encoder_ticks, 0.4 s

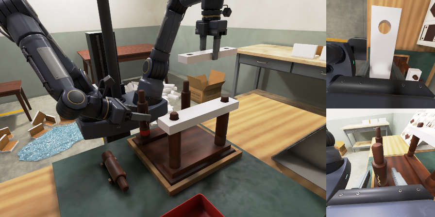R joints 11 26 5 113 52 61 -130, 413 -61 155, 0 91 -41, 100 0 0, 62. L joints -3 9 13 82 -22 95 -75, 415 233 311, 0 0 -100, 100 -1 0, 54. Torso joints 523. Base. Camera 953 -308 458, -77 47 -44, 54 84 -3
2169,2341,2102,3330,2641,2740,564,62,2011,2150,2193,2978,1803,3127,1189,54,523,0,0,2048

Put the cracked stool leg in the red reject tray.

2235,2404,2121,3334,2707,2793,452,24,2011,2149,2193,2978,1803,3127,1189,50,523,0,0,2048
